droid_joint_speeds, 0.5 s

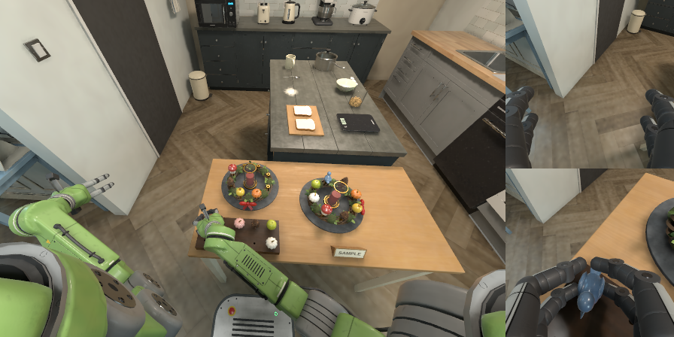R joints -57 -22 54 65 0 -65 133, 423 211 884, 57 41 -71, 59 -81 0, 4, tips 18 -11 144, 18 9 143, -18 20 146, -18 -20 146. L joints 60 -1 30 93 50 -86 88, 454 638 1029, 71 41 -57, 50 -87 0, 126, tips 18 74 147, 18 -74 147, -18 -74 147, -18 74 147. Torso joints 758. Base. Head 3 50. Camera 108 6 1600, 63 3 -77, 5 -100 0

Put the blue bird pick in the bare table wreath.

[0.32, -0.03, 0.01, 0.02, 0.86, 0.07, -1.27, 0.97, 0.000, 0.000, 0.000, 0.000, 0.000, 0.000, 0.000, 0.000, 0.000, 0.000, 0.000, 0.000, 0.00, 0.00, 0.00, 0.00, 0.00, 0.00, 0.00, 0.00, 0.000, 0.000, 0.000, 0.000, 0.000, 0.000, 0.000, 0.000, 0.000, 0.000, 0.000, 0.000, 0.000, 0.000, 0.000, 0.000, 0.00, 0.00]
